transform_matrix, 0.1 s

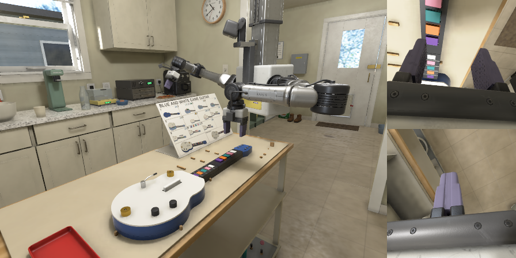R 479 -361 333, 52 2 -85, 10 -99 4, 0. L 394 286 171, 0 0 -100, -43 90 -1, 65. Base. Camera 914 1015 436, -39 -88 -27, -91 42 -3
right matrix: 0.848 0.100 0.521 0.479 0.107 -0.994 0.017 -0.361 0.519 0.041 -0.854 0.333; gripper: 0.000
left matrix: -0.905 -0.426 0.002 0.394 -0.426 0.905 -0.005 0.286 0.000 -0.005 -1.000 0.171; gripper: 0.065
base: 0.000 0.000 0.000

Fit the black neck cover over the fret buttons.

right matrix: 0.848 0.100 0.521 0.479 0.107 -0.994 0.017 -0.361 0.519 0.042 -0.854 0.333
left matrix: -0.904 -0.427 0.001 0.394 -0.427 0.904 -0.005 0.287 0.001 -0.005 -1.000 0.175
